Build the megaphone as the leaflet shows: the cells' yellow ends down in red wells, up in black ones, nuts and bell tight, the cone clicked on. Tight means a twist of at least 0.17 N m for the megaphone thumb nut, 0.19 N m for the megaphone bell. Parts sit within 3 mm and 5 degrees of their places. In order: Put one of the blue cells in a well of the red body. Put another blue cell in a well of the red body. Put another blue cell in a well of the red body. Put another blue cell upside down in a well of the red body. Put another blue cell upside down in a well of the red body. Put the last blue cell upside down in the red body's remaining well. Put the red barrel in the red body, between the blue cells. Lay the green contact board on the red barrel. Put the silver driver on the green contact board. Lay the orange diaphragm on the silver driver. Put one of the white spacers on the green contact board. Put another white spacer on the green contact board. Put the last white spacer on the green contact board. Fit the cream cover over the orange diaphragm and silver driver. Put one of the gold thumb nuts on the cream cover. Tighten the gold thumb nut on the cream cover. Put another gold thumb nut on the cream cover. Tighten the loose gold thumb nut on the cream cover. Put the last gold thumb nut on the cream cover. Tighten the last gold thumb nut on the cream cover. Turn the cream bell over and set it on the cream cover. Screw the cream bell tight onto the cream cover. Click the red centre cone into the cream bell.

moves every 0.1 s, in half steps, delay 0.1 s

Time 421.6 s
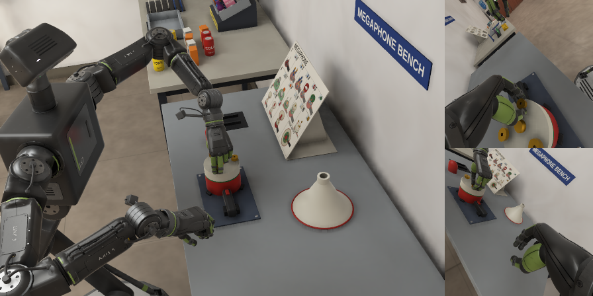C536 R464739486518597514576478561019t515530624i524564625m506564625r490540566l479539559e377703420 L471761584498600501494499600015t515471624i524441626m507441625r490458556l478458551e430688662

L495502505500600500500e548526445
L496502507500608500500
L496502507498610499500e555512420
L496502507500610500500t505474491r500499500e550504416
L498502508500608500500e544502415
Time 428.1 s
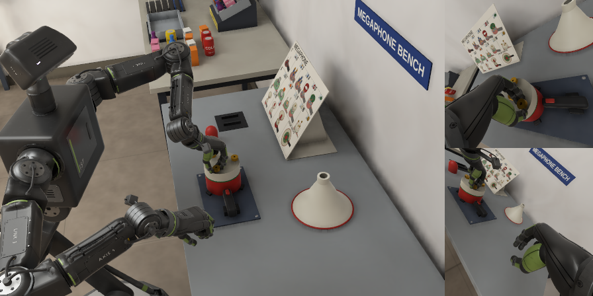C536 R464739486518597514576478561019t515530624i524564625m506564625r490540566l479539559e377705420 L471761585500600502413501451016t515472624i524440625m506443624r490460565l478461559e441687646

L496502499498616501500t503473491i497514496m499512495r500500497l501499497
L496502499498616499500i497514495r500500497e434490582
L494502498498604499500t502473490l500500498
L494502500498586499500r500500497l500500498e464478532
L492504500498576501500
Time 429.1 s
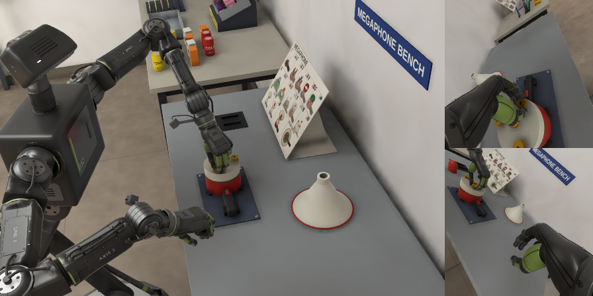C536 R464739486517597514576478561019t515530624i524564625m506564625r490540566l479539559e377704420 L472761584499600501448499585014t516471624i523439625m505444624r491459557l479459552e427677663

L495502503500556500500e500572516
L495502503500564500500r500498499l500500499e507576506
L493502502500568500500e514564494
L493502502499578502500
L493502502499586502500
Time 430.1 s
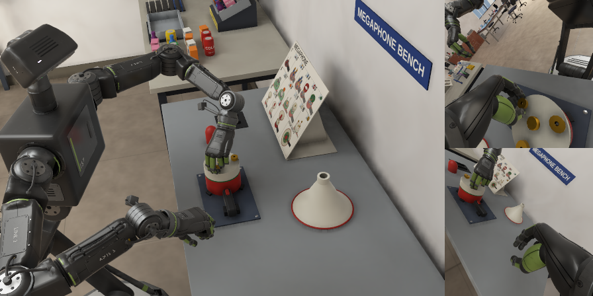C536 R464739486517597514576478561019t515530624i524564625m506564625r490540566l479539559e377703420 L472761583499600500548500588011t512470624i525440626m507446623r490457556l478458551e436697655

Lt506474490m499510495
hold
hold
L491502510500550500500e526498464
L488504513500598500500t508474491i495517493e546500430
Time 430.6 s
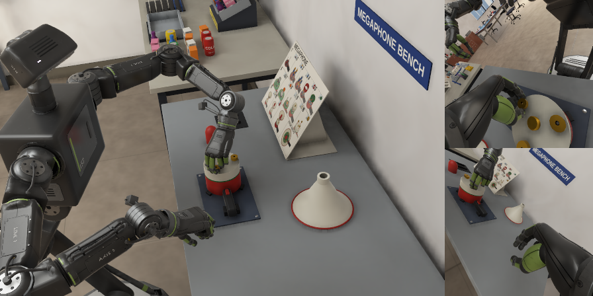C536 R464739486517597514576478561019t515530624i524564625m506564625r490540566l479539559e377704420 L471761583499600500552501586011t512469624i525440626m507446624r490457556l478458551e438696652

L489504511502616501500e551502412
L491506512502612501500e541504418
L492506514502570501500e524506449
L494506515502528501500t501472489i498516493m499505497e507506481
Lt499472489i498518493e502502494
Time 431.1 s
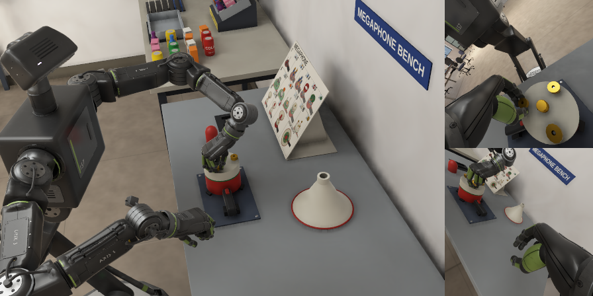C536 R464739485517597514576478561019t515530624i524564625m506564625r490540566l479539559e377704420 L470760583499600500598501521011t519471624i523439626m506450623r490457556l478458551e446697637

hold
hold
hold
hold
L497498503500500500500
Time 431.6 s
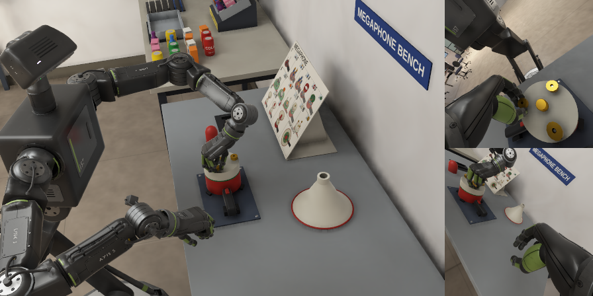C536 R464739486517597514576478561019t515530624i524564625m506564625r490540566l479539559e377704420 L470760583499600500598501520011t517470624i523439626m506449623r490457556l478458551e446696637

Lt500473490m500504498
hold
hold
L498498501500500500500
hold
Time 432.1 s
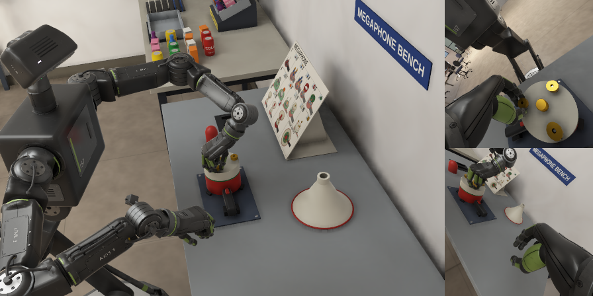C536 R464739486517597514576478561019t515530624i524564625m506564625r490540566l479539559e377704420 L471760583499600500598501520011t516470624i523439626m506449623r490457556l478458551e446697636

hold
hold
Lt500477492i498516494
L494498509t500490497i499507498m500502499
L492502514500504500500t500501500i500499500m500499500
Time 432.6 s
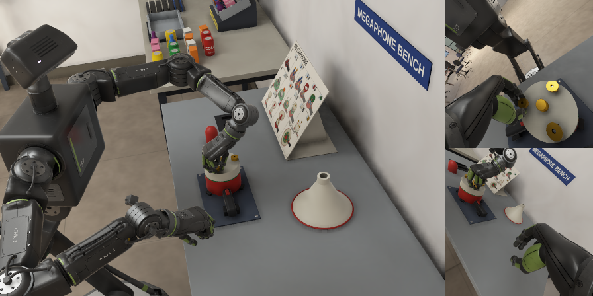C536 R464739486517597514576478561019t515530624i524564625m506564625r490540566l479539559e377704420 L471761583499600500598501521011t515470624i524439626m506448623r490457556l478458551e446697636

L493502517t500502500i499497500m500497500
Lt501503500i500494500m500495500
Lt501507500i500490500m500484502r500502504l500501503
Lt500507500i501490500m501480502r500501503
Li501494499m501485501r500502507l501502506
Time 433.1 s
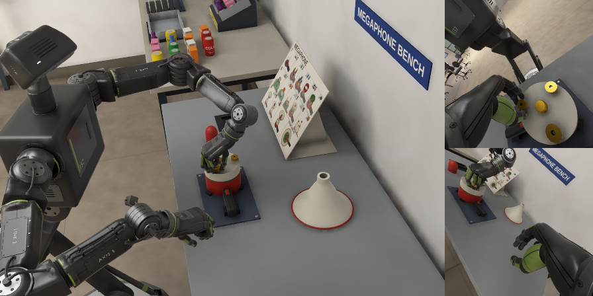C536 R464739486518597514576478561019t515530624i524564625m506564625r490540566l479539559e377704420 L470761585499600501598501519028t515477624i523431626m506437624r490458558l478459552e446697637

Lm501496500r500500504
L501492498i500501500m500502501r500500504l500500503
L498480499i500503500r500500502l500500502
L498470499t500497500m500502500r500500502
L498468501t500496500i500502500
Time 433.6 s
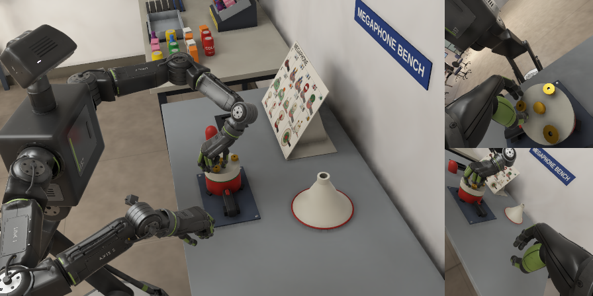C536 R464739486517597514576478561019t515530624i524564625m506564625r490540566l479539559e377704420 L470758585499600500598501519035t515480624i524430625m506430626r490459564l478460558e446695638

L497478503t500496500r500501501l501500501
L499490504r500501501
hold
hold
L498498499r500500501
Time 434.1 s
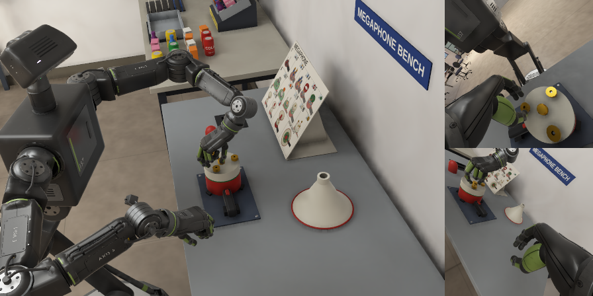C536 R464739486517597514576478561019t515530624i524564625m506564625r490540566l479539559e377704420 L470755585499600500598501519030t515476624i524431625m506431625r490460565l479461559e446694638

hold
hold
hold
Re502488501 L498510501e500496492
L500520500e505502489
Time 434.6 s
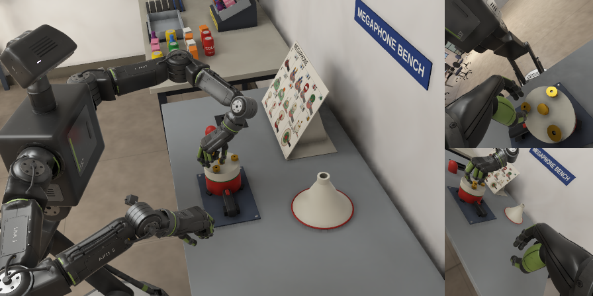C536 R464739486517598514576478561019t515530624i524564625m506564625r490540566l479539559e377703420 L470756585499600500598501519030t515476624i524431625m506431625r490460566l479461559e446694638

L501522498501500498500
L499522498
L498510499
hold
hold
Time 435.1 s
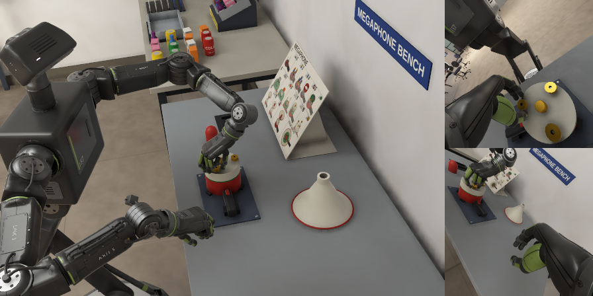C536 R464739486517597514576478561019t515530624i524564625m506564625r490540566l479539559e377702420 L470760584499600501598500519030t515476624i524431625m506431625r490460566l479461559e446696636

hold
L500498500t500496500i500504500m500505500
hold
Lt500496500i500505500m500505500
Lt500496500i500505500m500505500
Lt500501500i500505500m500505500
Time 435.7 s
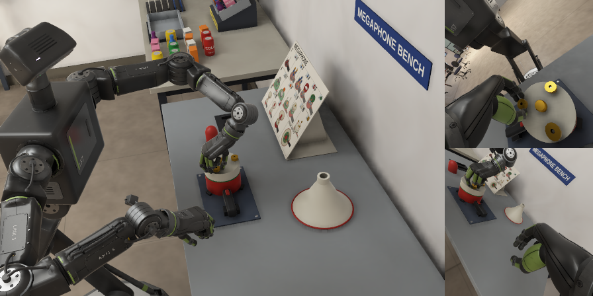C536 R464739486517597514576478561019t515530624i524564625m506564625r490540566l479539559e377702420 L471760584499600501598500519022t515473624i524436625m506436625r490460566l479461559e446696636

L498498501498504499500i500505500m500505500
L498498501498520499500i499500500m500505500
L499500502500536500500t500498500i499501500m500501500
L499500502500542500500t501487497i499506498m500504498r500500498l500500499
L499500504500544500500t502479494i499511496m499508495r500500497l500500497
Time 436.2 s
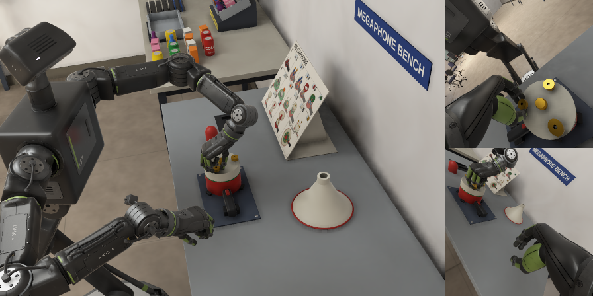C536 R464739486518597514576478561019t515530624i524564625m506564625r490540566l479539559e377702420 L471760584499600500600501501018t515473624i523438626m506441626r490460566l479461559e448696632

L499498504500544500500t501480494i499512496e510494472
L499498504500544500500t500480493i498513495r500500497l501500497
L499498504500544500500t500478492i497514495m500508496r500500497
L497498503501542498500t498476491i497516494m500509496r500500497l501499498
L498498506501526498500t497475491i497517494r500500497l500500498
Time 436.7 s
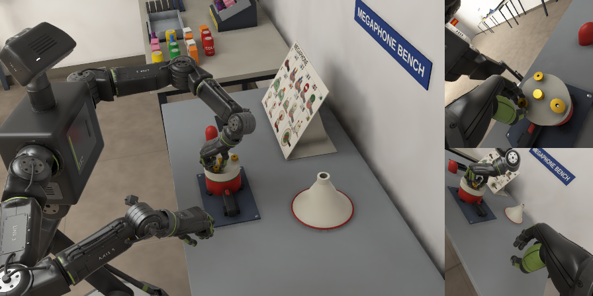C536 R464739486517597514576478561019t515530624i524564625m506564625r490540566l479539559e377702420 L471760583499600500592501461014t520470624i524437626m505444624r490460561l479460555e450695627

L498496506500510500500t495475491l500500498
Lt495475490r500499497l500500498
hold
Lt496481493i498513495m500506497
L498496506502492501500t499494499i499505499m500502499r500501501
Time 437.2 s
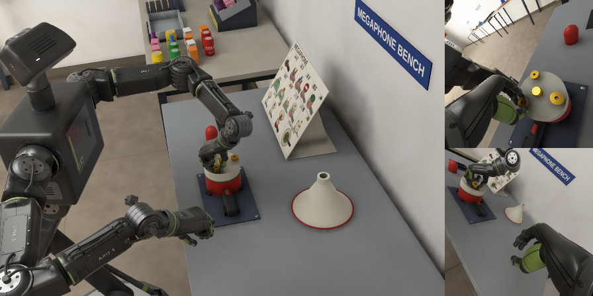C536 R464739486517597514576478561019t515530624i524564625m506564625r490540566l479539559e377702420 L471760583499600500589501454014t519470624i524437626m505445624r491459558l479460552e450695626

L498496506500482500500t501501500i500499500m500499500l500500501e499494504
L498492506500464500500t501503500i500497500m500497500
L499492504501444498500t500504500i500495500m500495500
L499494504500420500500t498506500i500494500m501488500r500500502l500501503
L498496501500400500500t496503500m501487500l500501504e480508557
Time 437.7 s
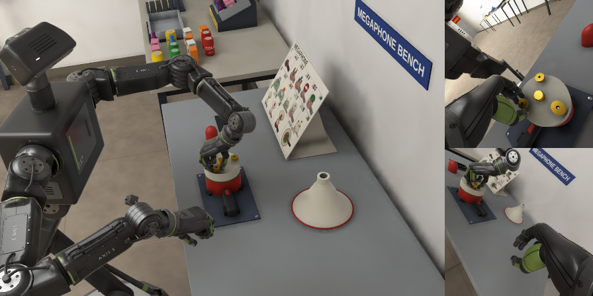C536 R464739486518597514576478561019t515530624i524564625m506564625r490540566l479539559e377702420 L471759584500600500599500485023t520474624i524433626m505440624r491460559l479460553e448696632

L498498501500392500500i500499500m501492501r499499504
L498496499498394499500t497499500r499500504l500499503e464502577
L498496499498404501500m500501500r500500504l500500502
L498496501498420501500m500501500r500500502
L498498501498440499500m500501500r500500502l501500501e471498546
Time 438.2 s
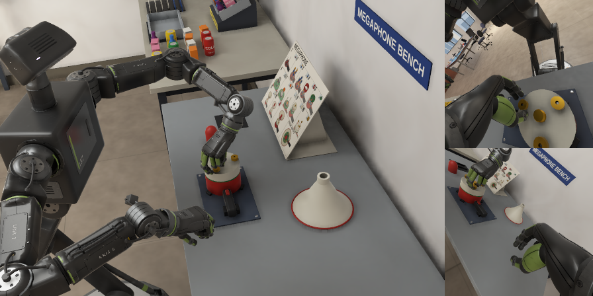C536 R464739486518597514576478561019t515530624i524564625m506564625r490540566l479539559e377702420 L471759584499600500572500569030t515476624i524431626m506430625r490460565l478461558e439696650

L498498499500460500500
L498498499500480500500
L500498500498494499500
hold
L498498501
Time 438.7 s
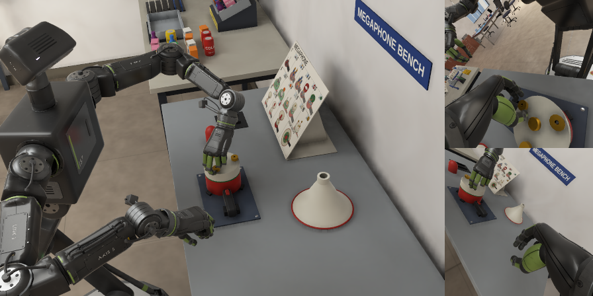C536 R464739486517597514576478561019t515530624i524564625m506564625r490540566l479539559e377702420 L471759583499600500552500585030t515476624i524431626m506431625r490460566l479461559e436696654

Lt500496500i500507499m500505500
L498502501
L498506501t500499500i500506500m500505500
L498504501t500501500i500504500m500505500
Li500505500m500505500
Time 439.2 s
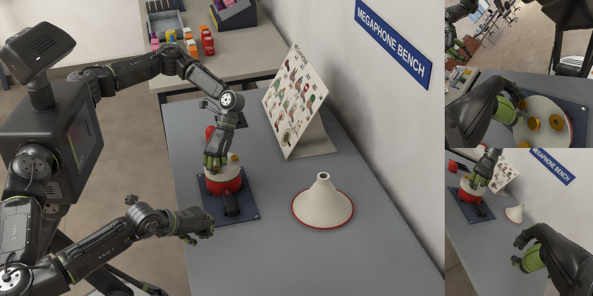C536 R464739486517597514576478561019t515530624i524564625m506564625r490540566l479539559e377702420 L471760584499600500553500585022t515475624i524438626m506437625r490460566l479461559e436696654

Li500505500m500505500
L498498501500504500500i499500500m500505500
L498498501500522500500i500499500m500505500
L499500504500540500500t500494499i499504499m500502499e521500468
L499500504500550500500t501483496i499510497m500506496r500500498l500500499
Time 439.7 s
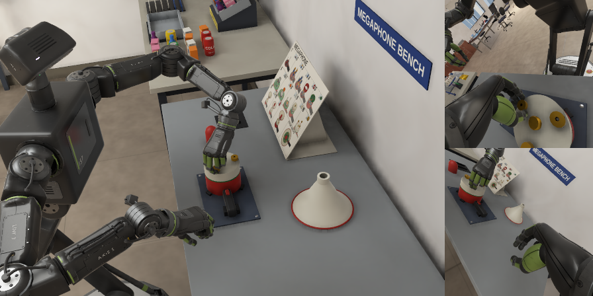C536 R464739486518597514576478561019t515530624i524564625m506564625r490540566l479539559e377702420 L471760583499600500565501576019t515475624i524440626m506442626r490460566l479461559e439696651

L497498503500552500500t502479494i498513496m500509495r500500497l500500497
L497498503500552500500r500500497
L497498503500550500500t500479494i497514495m499509496r500500497l501500497
L497498503500530500500t498476492i497516494m499509495r500500497e513494475
Lt496474490i497517493m499509495r500500497l501499498
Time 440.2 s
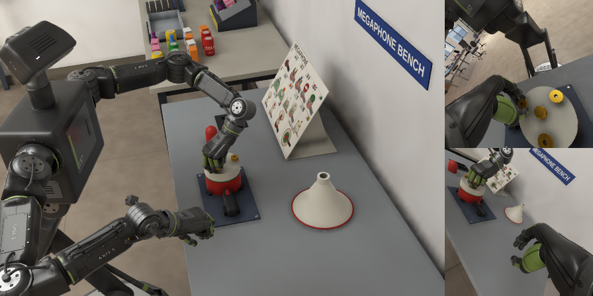C536 R464739486518597514576478561019t515530624i524564625m506564625r490540566l479539559e377702420 L471760583499600499591501542014t521472624i524440626m505445624r490460561l479460555e444697642

L496498505502502499500t495474490r500500497l500500498
Lt494475490i496517493l500500498
Lr500499497l500500498
L497498503500504500500
L496498505498518499500
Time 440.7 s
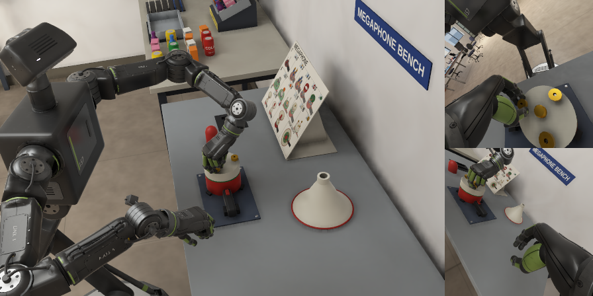C536 R464739486517597514576478561019t515530624i524564625m506564625r490540566l479539559e377702420 L471760584499600500591501541013t520471624i524441626m505445624r490459557l479460552e444696641

L496498507500534500500t493475491r500499499l500499499
L496498507500544500500
L496498507500544500500
L495498509500528500500t489476491i496519493m501507497r499499499l500499499
Lt486476491
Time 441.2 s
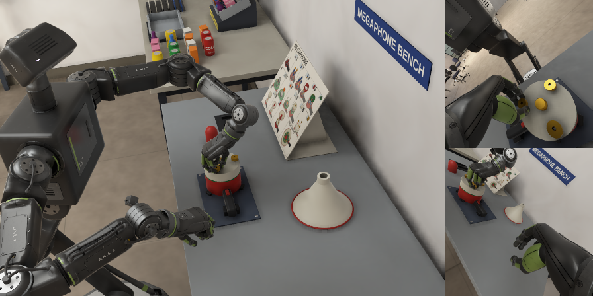C536 R464739486517597514576478561019t515530624i524564625m506564625r490540566l479539559e377702420 L471760583499600499599501511012t524470624i524439626m504447624r490458556l478459551e447697635

hold
L495498509t485475490i498520492m501505497r500499500
L497498503500500500500t484475490
Lt492476491
Lt505482494i495523491m500506498
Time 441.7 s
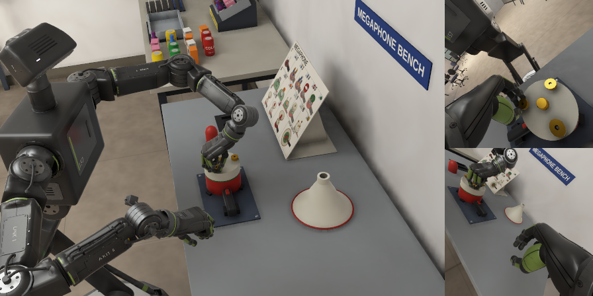C536 R464739486518597514576478561019t515530624i524564625m506564625r490540566l479539559e377702420 L470760583498600499599502511000t503458619i524445625m505448623r490457556l478458551e447697635

Lt514485496i496515495m500510496
Li499514495m500510495
Lt514488496i501515494m499511494
Li497516494m498513493
Lm499514493
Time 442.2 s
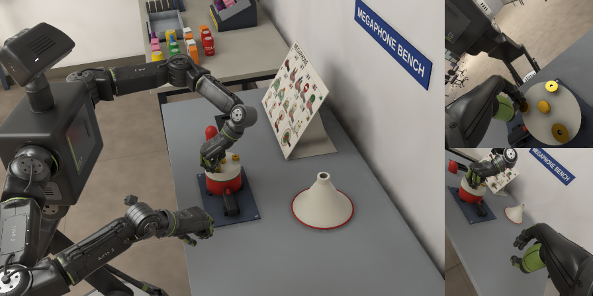C536 R464739486518597514576478561019t515530624i524564625m506564625r490540566l479539559e377703420 L469760583498600499599502510000t505451617i522448625m503446626r490457556l478458551e447697635

L506502508t511492496i498515494m502514493
L506502508t509502500i504506497m502505496r500501502l501501502
L506502510502500499500t505517504i504493500m501490500r500501504l501502505
L507502512t504525505i502485500m502485501r500501506l501503506
Lt505526506i502482500m501485501r500501504l500501506
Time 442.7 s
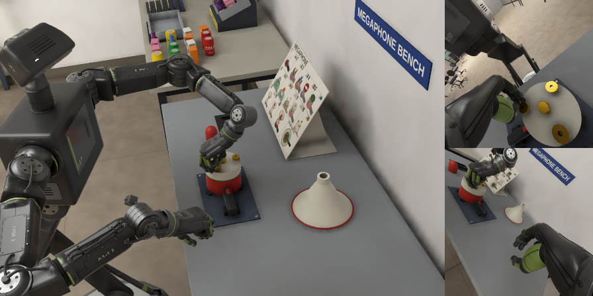C536 R464739486518597514576478561019t515530624i524564625m506564625r490540566l479539559e377703420 L469760583498600500600502509000t506453615i523443625m505438626r490459560l479460555e447697635

Lt507528507i501487500
Lt509529509i500492501m501497500r500500502l500500502
Lt512531509i499498501r500500502l500500501
L511504511t514532508i500501500m500501499r500500502
L513494514t517535508r500500502
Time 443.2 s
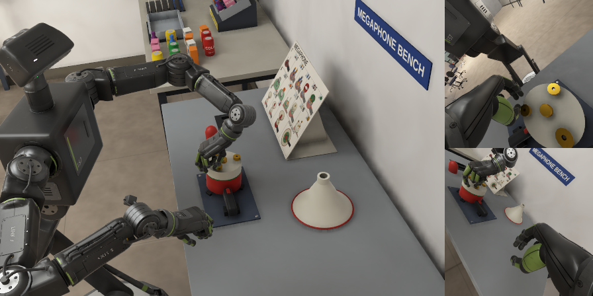C536 R463738486518597514576477561019t515530624i524564625m506564625r490540566l479539559e377703420 L468758583498600499600502508015t508460618i524430626m506430626r490459564l478461559e447696635

L514484516t520535507l501500501
L512480516t522533505r500501501
L508484515t523528502r500501501
L506494514t521522500
Lt516514499
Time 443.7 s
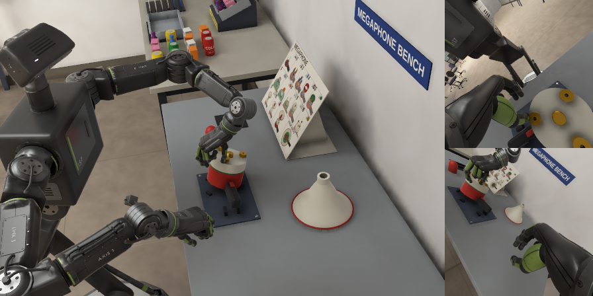C536 R464739486518597514576478561019t515530624i524564625m506564625r490540566l479539559e377703420 L470753584499600499600501508042t521487625i524431625m506430625r490460566l479461560e447694636

Lt513507499
Lt512503499
Lt508500500
Lt507498500
Lt506496500
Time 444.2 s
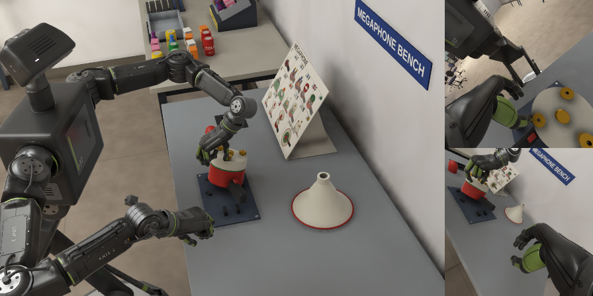C536 R464739486518597514576478561019t515530624i524564625m506564625r490540566l479539559e377703420 L470753584500600500600500508041t521486625i524431625m506430625r490460566l479461560e447694636

Lt507496500
Lt506496500
Lt505498500
Lt503499500
Lt502501500
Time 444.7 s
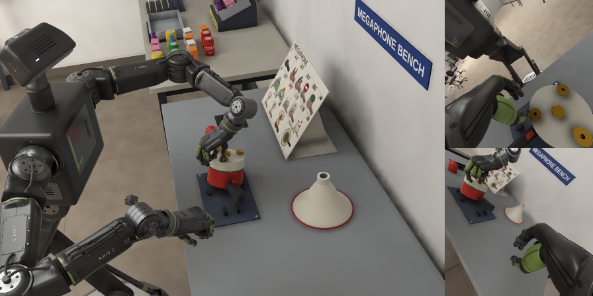C536 R464739486518597514576478561019t515530624i524564625m506564625r490540566l479539559e377703420 L470753584499600500600501509030t520475625i524431625m506430625r490460566l479461560e447694636

Lt502502501
Lt501503501
Lt502504501
Lt502505500
Lt502505500
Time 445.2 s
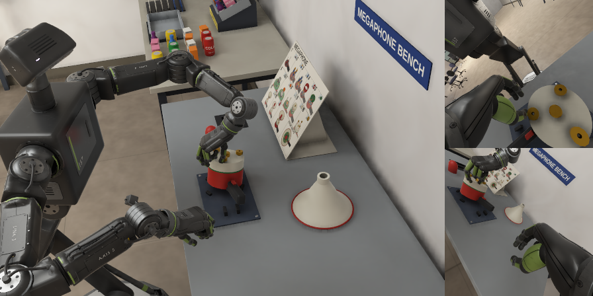C536 R464739486518597514576478561019t515530624i524564625m506564625r490540566l479539559e377702420 L470754584499600500600501509029t516474625i524431625m506430625r490460566l479461560e447694636

hold
L498500501
L496500499
L496500499
L496502501
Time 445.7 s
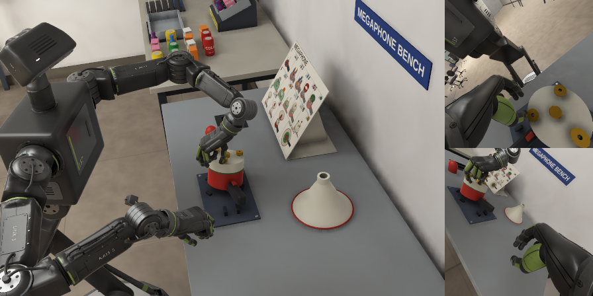C536 R464739486517597514576478561019t515530624i524564625m506564625r490540566l479539559e377702420 L470754584499600500600501509030t515476624i524431625m506430625r490460566l479461560e447694636

L494502500t503504500
L496502499
L496502499
L496502499t502504501
L496502499
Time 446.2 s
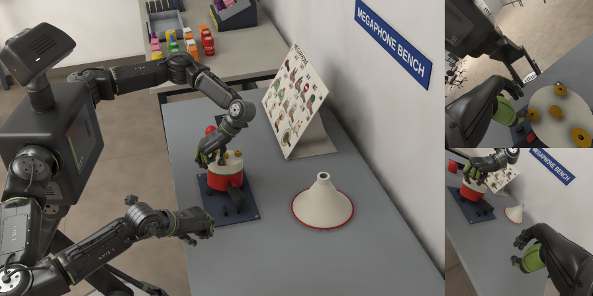C536 R464739486518597514576478561019t515530624i524564625m506564625r490540566l479539559e377702420 L468755583499600500600501509030t516475624i524431625m506430625r490460566l479461560e447695636

L496502499
L496502499
L496502499
L494502498t501505501
L496502499
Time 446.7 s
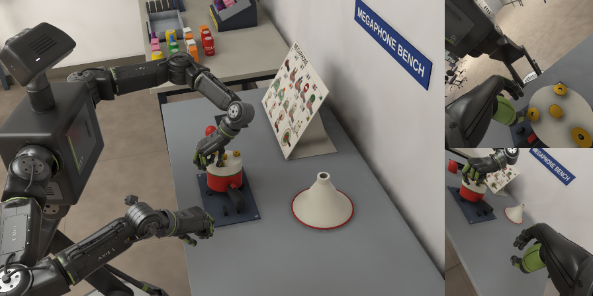C536 R464739486518597514576478561019t515530624i524564625m506564625r490540566l479539559e377702420 L467756582499600500600501509030t516475624i524431625m506430625r490460566l479461560e447695636

L498502501
hold
Lt502503500
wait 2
Lt503501500
hold
Lt503500500
L502498499t503507500i500493500m500493500
L511498484498494499500t503509500e507496481
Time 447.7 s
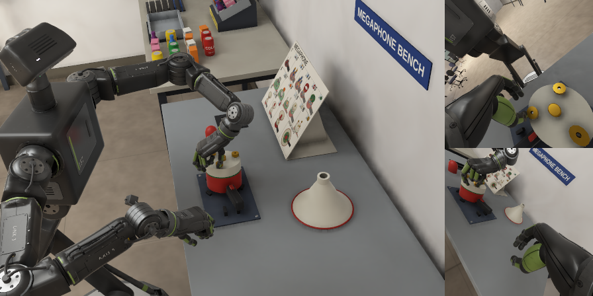C536 R464739486517597514576478561019t515530624i524564625m506564625r490540566l479539559e377702420 L467756581499600500600501509032t515477624i524431625m506430625r490460566l479461560e447696635

L521498468496490501500t502509500
L527500462494488500500t499502500
L529506462494488500500t498498500
L533516472494486500500t498497500
L534524482493486502500
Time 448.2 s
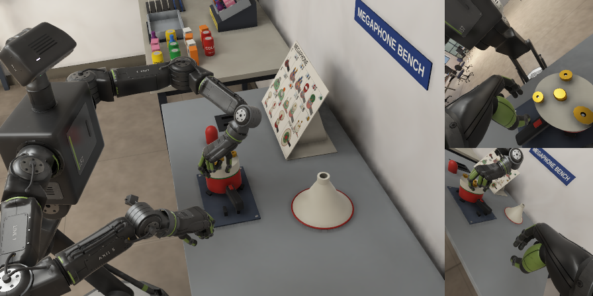C536 R464739486517597514576478561019t515530624i524564625m506564625r490540566l479539559e377702420 L474757572498600496598503519046t516484624i524424625m506423625r490460566l479461560e450698626

L535532495493486502500
L532534503494486500500t500499500
L529534506494488500500
L526530505494490500500
L514516504
